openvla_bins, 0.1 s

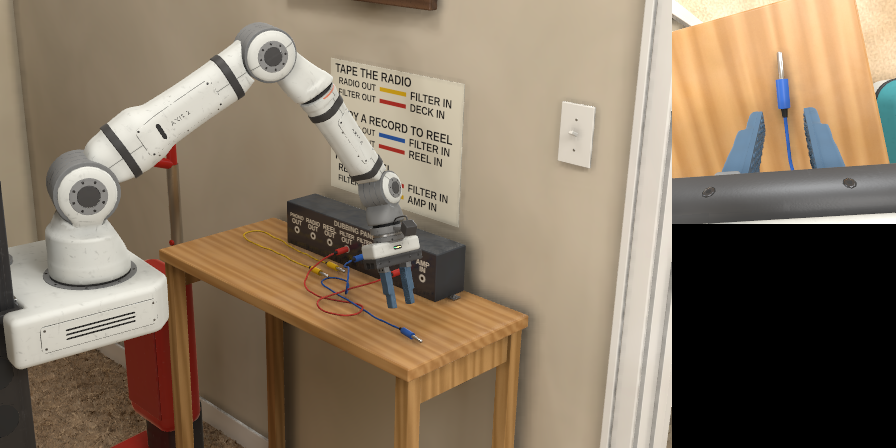R 129 152 1999, 18 98 4, -84 18 -51, 32. Camera 879, 0 -94 -33

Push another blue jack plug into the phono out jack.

129 134 128 128 128 128 75
